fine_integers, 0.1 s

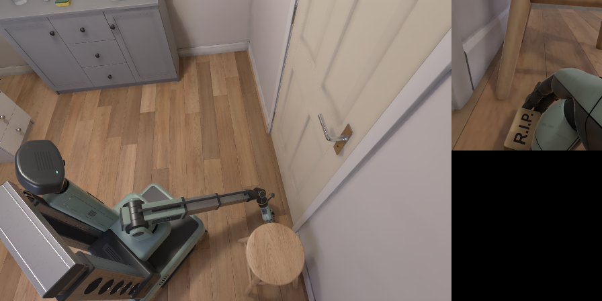R 623 -533 48, 25 -44 -87, -83 -55 4, 52, tips 15 15 124, 23 82 125, 6 81 126, -10 43 56. Camera 100 -618 1764, 38 35 -86, 63 -78 -4
62257,-53294,4818,24670,-13052,6329,5201,1492,1450,12445,2324,8160,12518,586,8144,12557,-1012,4304,5589

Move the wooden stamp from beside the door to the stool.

58200,-53121,4712,22892,-15367,5803,3695,1643,4637,11654,2220,6743,12331,568,6259,12126,-1011,4273,5595
